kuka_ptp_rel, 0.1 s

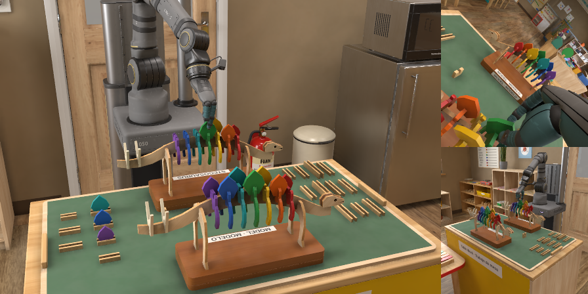R joints -12 -5 3 123 -17 32 30, 440 87 227, -9 0 -100, 99 -5 -9, 6, tips 12 26 105, 13 52 106, 6 37 58. Torso joints 498. Base. Camera 1560 -263 653, -87 30 -39, 32 95 0

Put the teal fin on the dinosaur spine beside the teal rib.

PTP_REL {A1 0.18, A2 -0.30, A3 -0.60, A4 -1.07, A5 1.01, A6 1.14, A7 -1.71}
GRIP(7.3)
SET_middle({middle_x 0.0, middle_y 0.0, middle_z 1.5})
